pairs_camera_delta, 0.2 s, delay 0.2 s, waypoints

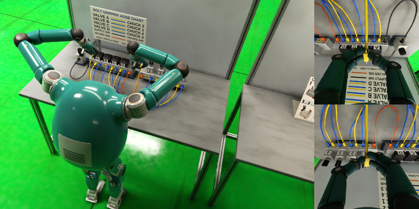R -105 -249 1653, 13 31 94, -96 -20 20, 5, tips 0 -11 144, 12 9 146, -12 12 146. L -433 -339 1707, 14 30 95, -93 -30 23, 5, tips 0 10 145, 12 -11 146, -12 -13 148. Base. Camera 1293, 8 -68 -73

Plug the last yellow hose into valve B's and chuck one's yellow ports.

R: position x=+10 y=+47 z=+123 rotation rx=-13.4 ry=-3.8 rz=+2.1 grip=-5 thumb thumb_x=+0 thumb_y=+19 thumb_z=-9 index index_x=+0 index_y=-14 index_z=-6 middle middle_x=+0 middle_y=-16 middle_z=-7 | L: position x=+10 y=+47 z=+123 rotation rx=-13.5 ry=-3.6 rz=+1.9 grip=-5 thumb thumb_x=+0 thumb_y=-21 thumb_z=-10 index index_x=+0 index_y=+15 index_z=-7 middle middle_x=+0 middle_y=+20 middle_z=-9 | base forward=+0 left=+0 turn_left=+0.0
